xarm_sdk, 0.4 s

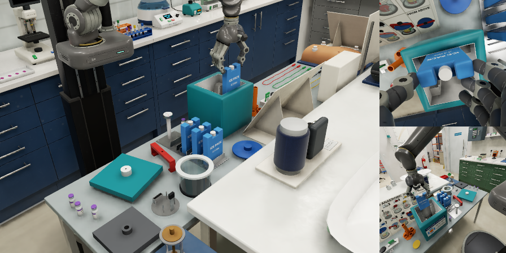R 485 442 316, 0 0 -100, -21 -98 0, 67, tips 0 -50 176, 30 54 179, 0 41 178, -30 41 178. Camera 1503 -563 868, -68 52 -52, 62 78 -4
arm.set_servo_cartesian([484.7, 441.8, 316.0, -180.0, 0.1, -12.1])
arm.set_gripper_position(376)
arm.move_thumb(0.0, -49.7, 176.0)
arm.move_index(30.3, 53.9, 178.7)
arm.move_middle(0.0, 41.1, 177.5)
arm.move_ring(-30.3, 41.0, 177.8)

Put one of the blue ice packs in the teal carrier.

arm.set_servo_cartesian([483.8, 442.5, 265.1, -179.9, -0.2, -12.1])
arm.set_gripper_position(293)
arm.move_thumb(0.0, -40.8, 175.1)
arm.move_index(30.3, 40.8, 177.7)
arm.move_middle(0.0, 40.6, 177.5)
arm.move_ring(-30.3, 40.5, 177.8)
